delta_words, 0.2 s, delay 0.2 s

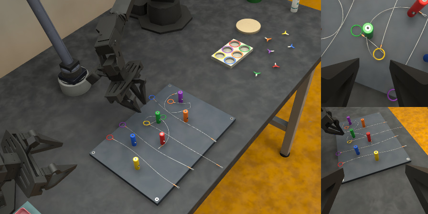R -247 626 465, 65 58 49, 57 6 -82, 66. L -110 755 729, 32 94 -13, -38 0 -93, 33. Camera 819, -5 72 69, 100 7 0

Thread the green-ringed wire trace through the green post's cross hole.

R right 0 tipaway 0 L right 6 down 12 near 16 tipaway 4 cw 3 close 22
